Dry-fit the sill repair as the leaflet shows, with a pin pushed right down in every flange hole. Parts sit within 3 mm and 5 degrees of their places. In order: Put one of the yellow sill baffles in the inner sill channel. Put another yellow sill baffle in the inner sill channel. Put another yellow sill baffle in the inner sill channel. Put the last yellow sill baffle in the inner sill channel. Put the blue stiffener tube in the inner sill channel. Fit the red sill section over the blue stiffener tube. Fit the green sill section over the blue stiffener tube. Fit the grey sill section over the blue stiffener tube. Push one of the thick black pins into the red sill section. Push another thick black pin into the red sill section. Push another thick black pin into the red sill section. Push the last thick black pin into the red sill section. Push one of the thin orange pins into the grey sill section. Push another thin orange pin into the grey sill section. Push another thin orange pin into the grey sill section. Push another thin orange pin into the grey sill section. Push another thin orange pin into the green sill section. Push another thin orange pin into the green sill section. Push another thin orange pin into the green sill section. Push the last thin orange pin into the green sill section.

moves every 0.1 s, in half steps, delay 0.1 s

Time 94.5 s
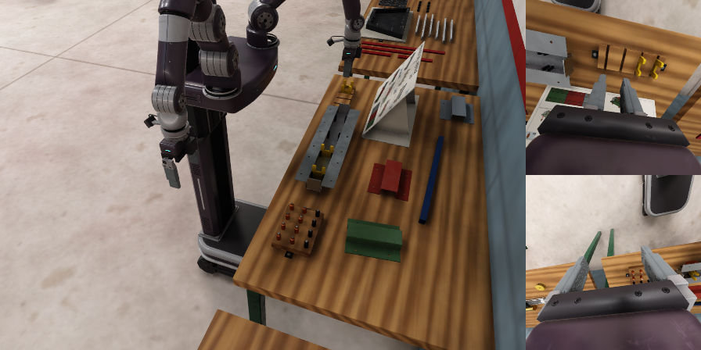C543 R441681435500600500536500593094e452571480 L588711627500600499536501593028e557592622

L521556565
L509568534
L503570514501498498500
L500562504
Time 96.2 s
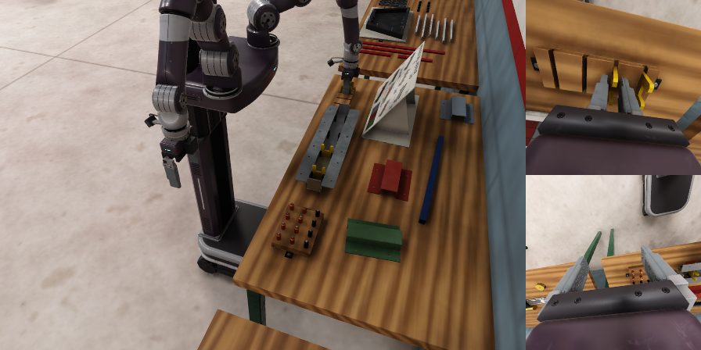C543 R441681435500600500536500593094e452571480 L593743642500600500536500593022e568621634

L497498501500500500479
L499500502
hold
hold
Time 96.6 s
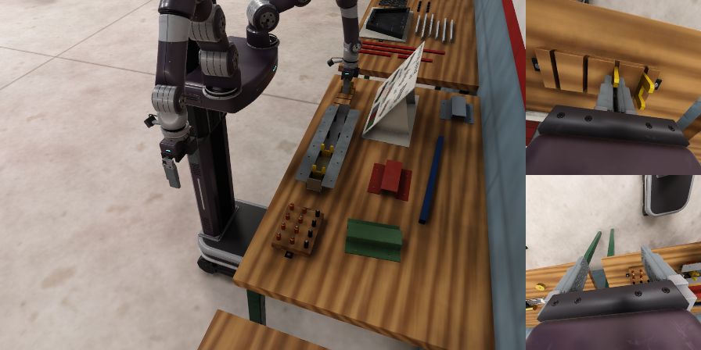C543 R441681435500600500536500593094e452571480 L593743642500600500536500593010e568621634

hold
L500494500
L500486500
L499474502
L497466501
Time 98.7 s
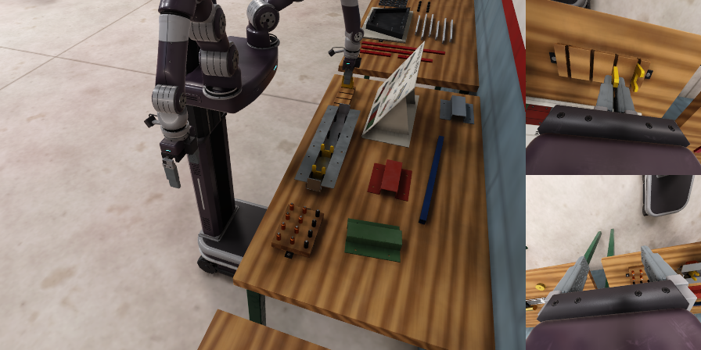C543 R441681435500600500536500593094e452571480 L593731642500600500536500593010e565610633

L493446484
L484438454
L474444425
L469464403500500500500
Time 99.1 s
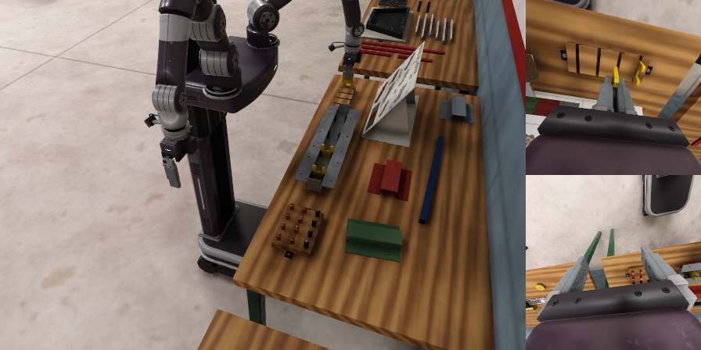C543 R441680435500600500536500593094e452571480 L591721635500600500536500593010e561599626

L467484392
L465498390
L467500392
L467500392
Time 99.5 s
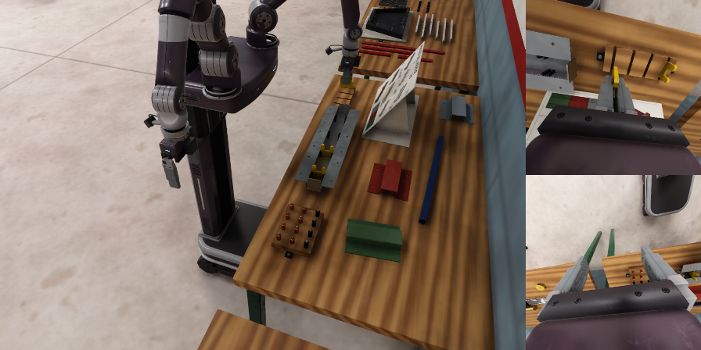C543 R441681435500600500536500593094e452571480 L585718615501600501536499593010e559595614

L467500392
L465500390
L465500390
L467500392
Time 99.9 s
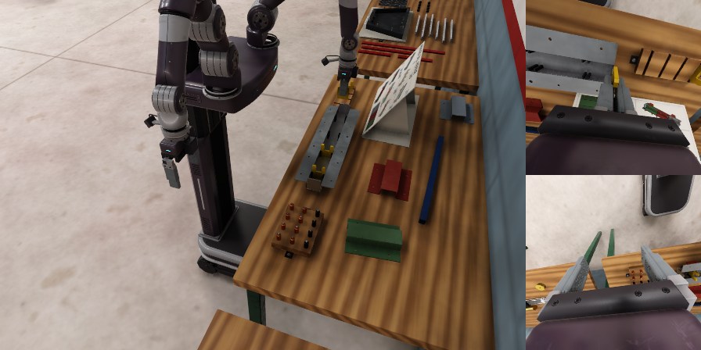C543 R441681435500600500536500593094e452571480 L578718592501600501536499593010e557594596

L467500392
L467500392
L467500392
L469506400
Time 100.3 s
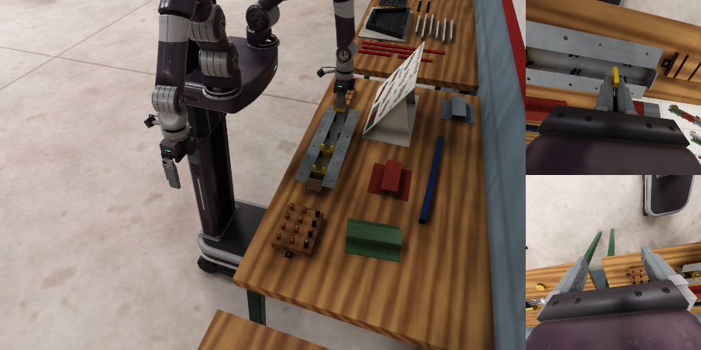C543 R441681435500600500536500593094e452571480 L571718568501600501536499593010e551594579

L473514412
L482526442
L490534470
L495524490
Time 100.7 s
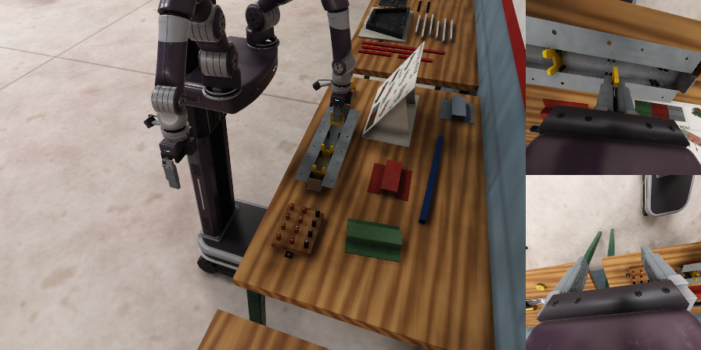C543 R440681435500600500536500593094e452571480 L565722549500600501536499593010e546600566

L498508499500500500500
hold
hold
hold
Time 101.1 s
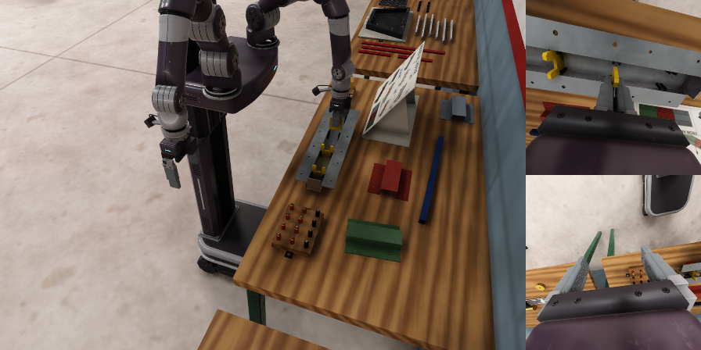C543 R441681435500600500536500593094e452571480 L565724548500600500536500593010e546601565

hold
hold
hold
hold
L498510506
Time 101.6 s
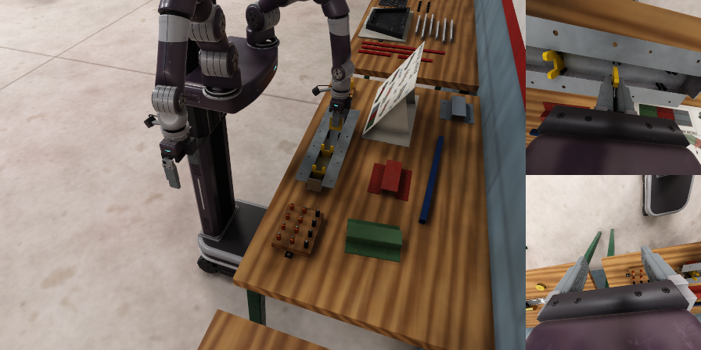C543 R441681435500600500536500593094e452571480 L565724548500600500536500593010e546601565

L499522509
L500528507
L500526504
L498526503
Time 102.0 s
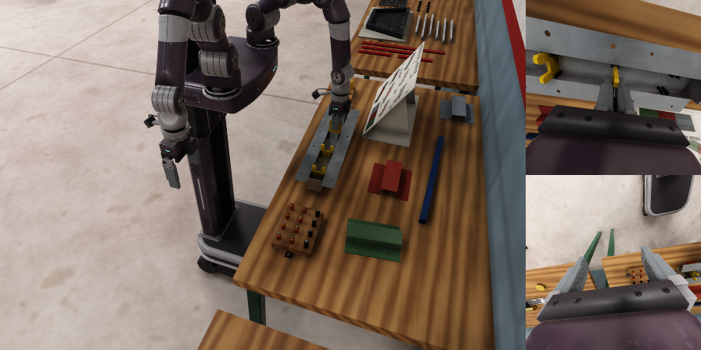C543 R441681435500600500536500593094e452571480 L565729549500600501536500593010e548605565

L499526502
L499528502
L499526502
L499516502
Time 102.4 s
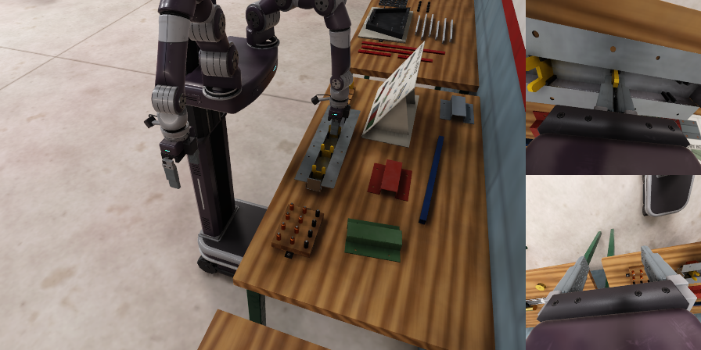C543 R441681435500600500536500593094e452571480 L565736549500600501536499593010e550611563

hold
hold
L498502503498498499512
hold
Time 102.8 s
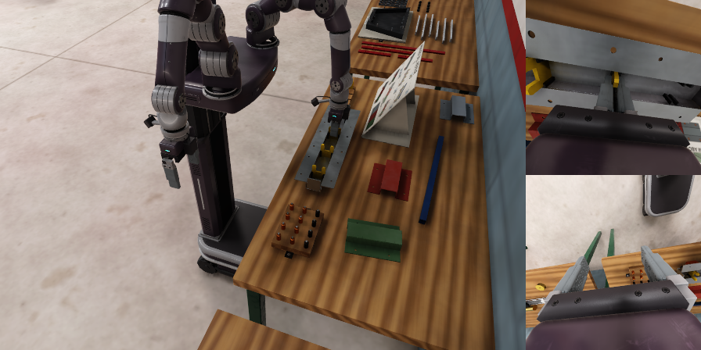C543 R440681435500600500536500593094e452571480 L565736549500600500536500593014e550612563

L501502503500500500500
L501498503
L499484502
L498458503
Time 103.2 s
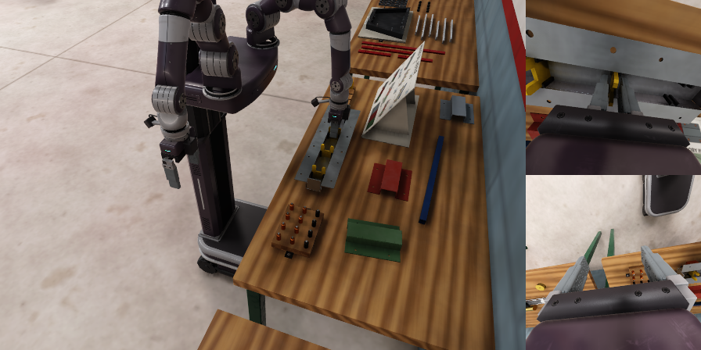C543 R441681435500600500536500593094e452571480 L565736549500600500536500593022e550612563

L500426507
L503396514
L510400540
L523434580
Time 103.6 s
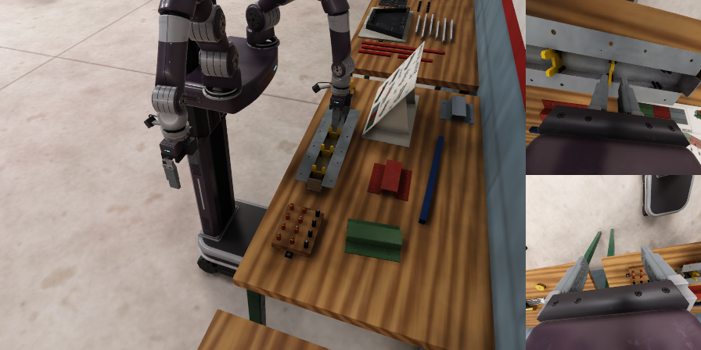C543 R441681435500600500536500593094e452571480 L566719551501600500536500593022e546599567

L531468612
L537488625
L539498629502500501503
L539500629
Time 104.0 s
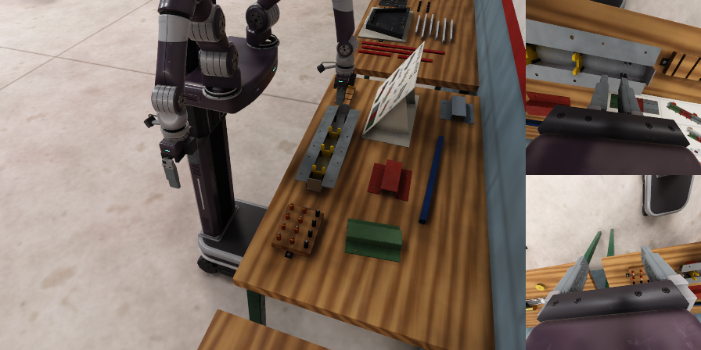C543 R441681435500600500536500593094e452571480 L573713574500600499536501593022e549590583

L537500629
L537500629
L537500632501500498500
L540500632
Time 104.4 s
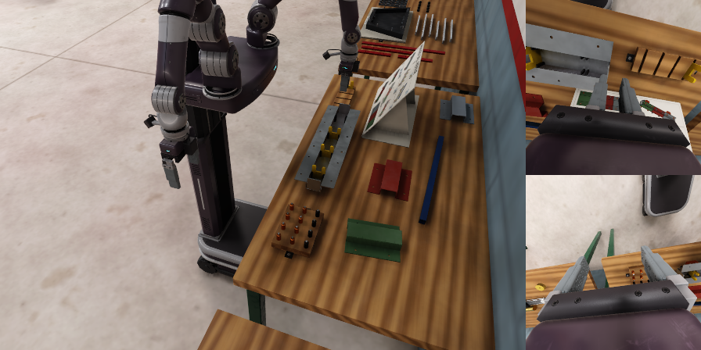C543 R440681435500600500536500593094e452571480 L581713601500600499536501593025e555591602

L540500632503500499503
L538500631
L538500631
L538500631
